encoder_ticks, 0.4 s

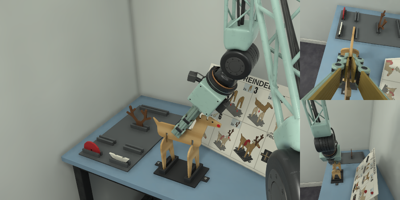R joints 55 43 133 -61 -33 5, 540 -448 166, 58 1 -82, 3 -100 0, 5. Torso joints 162. Camera -16 448 845, 53 -71 -47, -82 -56 -8
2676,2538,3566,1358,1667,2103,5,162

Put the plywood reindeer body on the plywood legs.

2681,2552,3570,1377,1645,2076,0,162
